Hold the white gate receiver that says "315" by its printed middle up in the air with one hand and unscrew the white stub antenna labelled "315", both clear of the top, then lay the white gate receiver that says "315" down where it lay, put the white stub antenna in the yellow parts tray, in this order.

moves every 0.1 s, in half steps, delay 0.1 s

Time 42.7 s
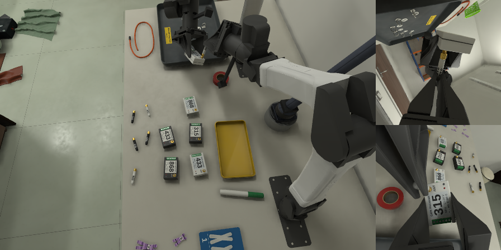C565 R503640376494556418417451473044 L511627383442519579425450457007

R483496504478554476500 L482476486529448534500
R485494505476554473500 L485470485531450534500
R487494505476554473500 L486468486533452535500
R490494504475554470500 L491466485536452534500
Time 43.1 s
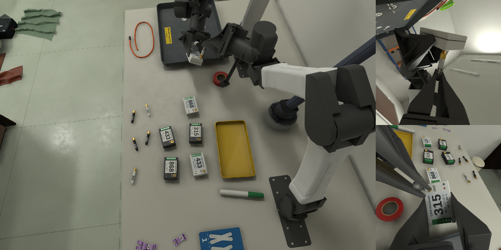C565 R503641377479551417409458497044 L510627383424502564444448435007

R492492503477546471500 L493466486533460531500
L495466487525472523500
R494490500484520481500
hold
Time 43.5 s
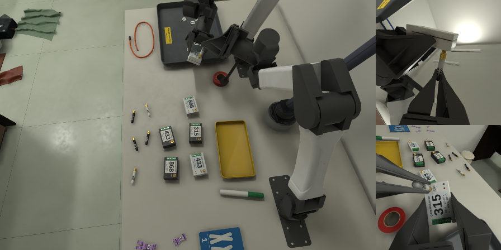C565 R503641378467548419408466518044 L509626382414485549463452421007

hold
L500480496505496504518
L502482496505496504500
hold
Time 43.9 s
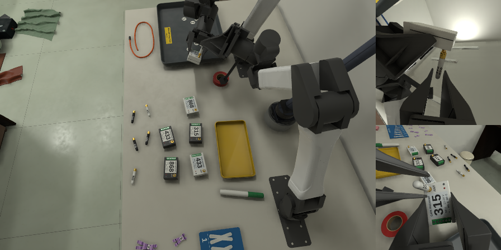C565 R502640378466546418407470521044 L509624381414482547465452419025

hold
R497500501503496503500 L499496497496504498500
R496500500507482509500 L500500500486514492500
R494498498512470518500 L501504503476526484500
